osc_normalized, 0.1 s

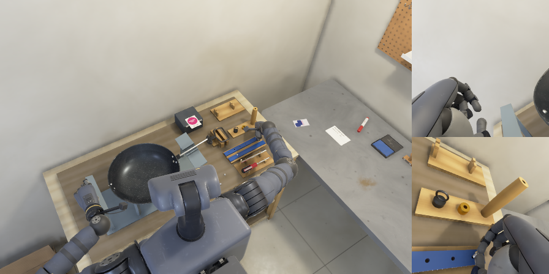R 514 -683 40, 0 0 -100, 86 -52 0, 0, tips 17 35 106, 19 50 107, 7 44 67, -10 42 59, -21 40 54. L 525 198 254, 64 -1 -77, -77 1 -64, 4, tips 18 -33 106, 18 -61 107, 7 -43 74, -10 -40 66, -21 -39 60. Base. Camera -292 187 1478, 52 -34 -78, -54 -84 2

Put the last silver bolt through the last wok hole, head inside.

[0.000, 0.000, 0.000, 0.000, 0.000, 0.000, 1.00, 0.000, 0.000, 0.000, 0.000, 0.000, 0.000, 0.000, 0.000, 0.000, 0.001, -0.007, 0.006, 0.000, 0.000, 0.000, 0.000, 0.000, 0.000, 0.000, 0.000, 0.000, 0.92, 0.000, 0.000, 0.000, 0.000, 0.000, 0.000, 0.000, 0.000, 0.000, 0.000, 0.000, 0.000, 0.000, 0.000, 0.000, 0.000, 0.000, 0.000]
